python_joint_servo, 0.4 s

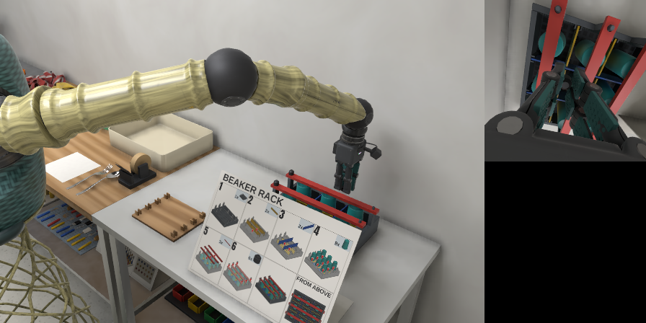R joints 112 37 31 62 -49 -64 -98, 914 -504 179, -1 1 -100, -97 -23 1, 13. Torso joints 775. Camera -37 -1252 926, 52 69 -50, 81 -59 2
arm.servo_j([1.960, 0.646, 0.547, 1.083, -0.851, -1.115, -1.713])
arm.gripper.move(0.013)
torso.move(0.775)

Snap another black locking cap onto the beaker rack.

arm.servo_j([1.793, 0.588, 0.602, 0.724, -0.773, -1.217, -1.915])
arm.gripper.move(0.000)
